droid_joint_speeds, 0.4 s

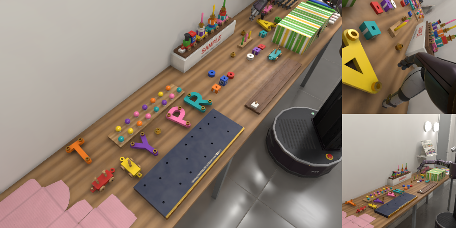R joints 49 83 -51 77 113 -56 -71, 472 -485 55, 20 -18 -96, 67 75 0, 77, tips 13 -6 104, 20 84 105, 5 85 105, -9 34 56, -18 33 50. Torso joints 580. Base. Camera 959 1068 994, 3 -61 -79, -100 -4 -1

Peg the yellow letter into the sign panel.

[-0.22, 0.17, -0.09, 0.15, 0.35, -0.02, -0.19, 0.04, 0.000, 0.000, 0.000, 0.000, 0.000, 0.000, 0.000, 0.000, 0.000, 0.000, 0.000, 0.000, 0.000, 0.000, 0.000, 0.000, 0.000, 0.000, 0.000]
